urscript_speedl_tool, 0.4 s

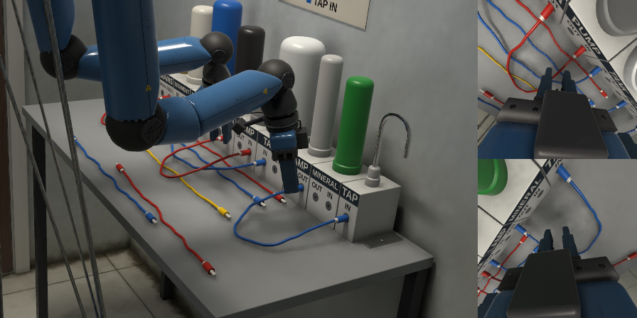R 158 589 1317, 25 97 -1, -9 1 -100, 22. L 9 589 1562, 12 97 22, 92 -2 -39, 22. Base. Camera 684, 3 38 92, 100 -9 0

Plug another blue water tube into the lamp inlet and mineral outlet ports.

speedl(in_tool([-0.054, -0.083, -0.003, -0.25, 0.01, 0.95]), a=5) # right
rq_move(195) # right
speedl(in_tool([0.151, -0.188, 0.048, 0.26, 0.00, -0.95]), a=5) # left
rq_move(194) # left
set_base([0.000, 0.000, 0.000])
